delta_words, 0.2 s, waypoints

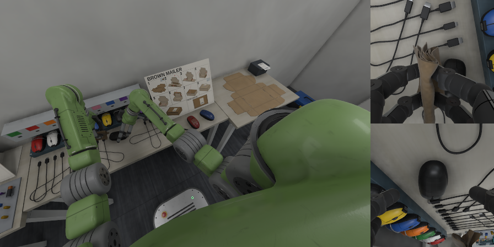R -346 615 388, -58 81 -9, 16 0 -99, 76, tips 18 -43 146, 18 49 147, -18 95 135, -18 -71 147. L -445 571 322, -11 99 -2, -18 0 98, 2, tips 19 2 147, 18 -16 147, -18 -12 147, -18 6 147. Base. Camera 1490, 0 83 56, 100 0 0

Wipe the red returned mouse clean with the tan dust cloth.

R right 23 down 1 near 1 cw 10 open 1t500500500i500500501m500500500r500500500 L right 17 away 15 cw 9 close 2t500488494i500517494m500517493r500484492 B500500500
